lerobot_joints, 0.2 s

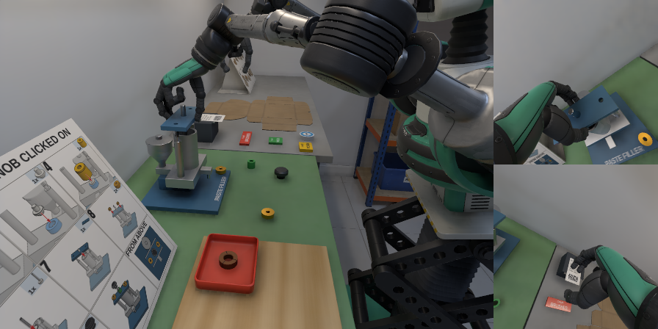R joints 122 51 -84 96 -102 85 -133, 591 -213 271, 0 0 -100, 100 -5 0, 42, tips 15 18 124, 24 75 125, 6 76 125, -10 40 66, -22 39 59. L joints 130 25 -107 83 81 -71 67, 644 65 206, 3 0 -100, -99 -11 -3, 51, tips 15 -14 124, 24 -79 126, 7 -79 125, -10 -42 56, -22 -41 51. Torso joints 180. Base. Camera 358 685 422, 19 -87 -46, -98 -22 2
{"right_j1.pos": 122.4, "right_j2.pos": 51.4, "right_j3.pos": -84.1, "right_j4.pos": 96.3, "right_j5.pos": -102.4, "right_j6.pos": 85.4, "right_j7.pos": -132.7, "right_grip.pos": 44, "right_thumb_x.pos": 15.0, "right_thumb_y.pos": 18.3, "right_thumb_z.pos": 124.2, "right_index_x.pos": 24.0, "right_index_y.pos": 75.5, "right_index_z.pos": 125.1, "right_middle_x.pos": 6.3, "right_middle_y.pos": 75.5, "right_middle_z.pos": 125.0, "right_ring_x.pos": -10.2, "right_ring_y.pos": 40.3, "right_ring_z.pos": 66.1, "right_little_x.pos": -21.6, "right_little_y.pos": 38.8, "right_little_z.pos": 59.4, "left_j1.pos": 129.9, "left_j2.pos": 24.8, "left_j3.pos": -107.4, "left_j4.pos": 82.9, "left_j5.pos": 80.7, "left_j6.pos": -70.7, "left_j7.pos": 66.8, "left_grip.pos": 53, "left_thumb_x.pos": 15.1, "left_thumb_y.pos": -13.6, "left_thumb_z.pos": 124.4, "left_index_x.pos": 23.6, "left_index_y.pos": -79.3, "left_index_z.pos": 125.7, "left_middle_x.pos": 6.6, "left_middle_y.pos": -79.4, "left_middle_z.pos": 125.5, "left_ring_x.pos": -10.0, "left_ring_y.pos": -42.5, "left_ring_z.pos": 56.2, "left_little_x.pos": -21.6, "left_little_y.pos": -41.4, "left_little_z.pos": 51.2, "t1.pos": 180.1, "forward.pos": 0.0, "left.pos": 0.0, "turn_left.pos": 0.0}

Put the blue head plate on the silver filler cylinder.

{"right_j1.pos": 122.4, "right_j2.pos": 51.4, "right_j3.pos": -84.2, "right_j4.pos": 96.3, "right_j5.pos": -102.4, "right_j6.pos": 85.4, "right_j7.pos": -132.7, "right_grip.pos": 44, "right_thumb_x.pos": 14.9, "right_thumb_y.pos": 18.0, "right_thumb_z.pos": 124.1, "right_index_x.pos": 24.1, "right_index_y.pos": 75.9, "right_index_z.pos": 125.4, "right_middle_x.pos": 6.2, "right_middle_y.pos": 76.0, "right_middle_z.pos": 125.1, "right_ring_x.pos": -10.3, "right_ring_y.pos": 40.8, "right_ring_z.pos": 65.6, "right_little_x.pos": -21.2, "right_little_y.pos": 39.4, "right_little_z.pos": 58.6, "left_j1.pos": 129.2, "left_j2.pos": 25.1, "left_j3.pos": -107.7, "left_j4.pos": 83.6, "left_j5.pos": 79.8, "left_j6.pos": -70.2, "left_j7.pos": 67.6, "left_grip.pos": 37, "left_thumb_x.pos": 16.1, "left_thumb_y.pos": -30.6, "left_thumb_z.pos": 122.4, "left_index_x.pos": 23.4, "left_index_y.pos": -69.3, "left_index_z.pos": 124.6, "left_middle_x.pos": 6.5, "left_middle_y.pos": -70.3, "left_middle_z.pos": 123.4, "left_ring_x.pos": -10.1, "left_ring_y.pos": -42.8, "left_ring_z.pos": 56.1, "left_little_x.pos": -21.0, "left_little_y.pos": -40.8, "left_little_z.pos": 51.8, "t1.pos": 180.2, "forward.pos": 0.0, "left.pos": 0.0, "turn_left.pos": 0.0}
